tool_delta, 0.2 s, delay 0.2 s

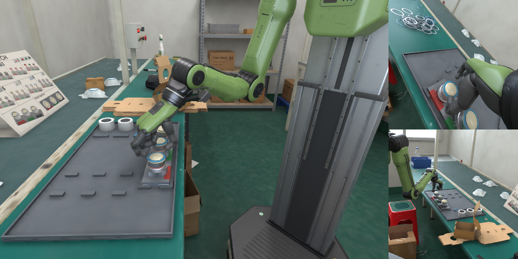R -95 309 507, 0 100 0, -85 0 -52, 33, tips 15 14 109, 15 80 110, 6 43 74, -10 40 66. Base. Camera 1150, 1 43 90, 100 -1 0

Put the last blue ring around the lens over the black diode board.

R500500500500500500501t500500500i500500500m500500499r500500500 B500500474
